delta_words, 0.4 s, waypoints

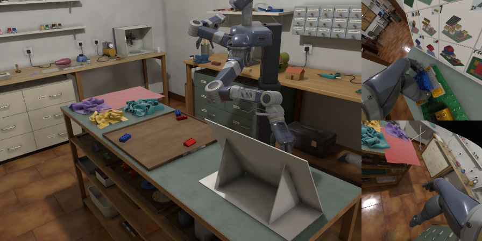R 171 397 2352, 0 100 0, -99 0 13, 96, tips 15 -12 123, 21 106 124, 4 106 125, -13 107 122, -28 104 102. L 366 628 1058, -1 100 3, -27 -3 96, 57, tips 16 -10 124, 23 -82 125, 6 -82 125, -10 -43 56, -22 -42 51. Base. Camera 707, -2 39 92, 100 5 0

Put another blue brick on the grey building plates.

R up 1 near 1 tipaway 0t500500500 L left 1 down 16 away 4 tipnear 4 tipright 1 close 15t502464492i499517498m500516496r500500500l501501501 B500500500
